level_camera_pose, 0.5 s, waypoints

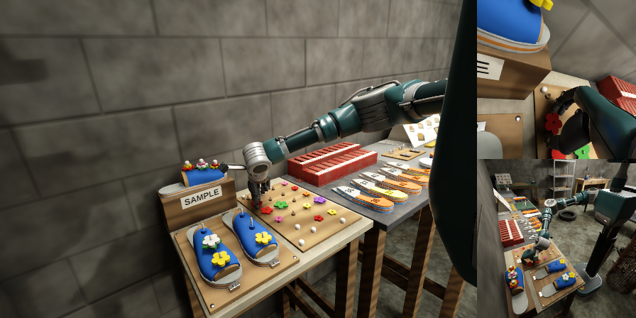R 23 392 684, 1 100 0, 6 0 100, 41, tips 14 19 124, 24 75 125, 6 75 125, -10 40 66, -21 39 60. Base. Camera 419, -3 32 95, 99 10 0
R506598421501600500506500600041t500500500i500500500m500500500r500500500l500500500 B500500500

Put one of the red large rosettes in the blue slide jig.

R506598421500600500506500600014t501507499i499495499m500494499
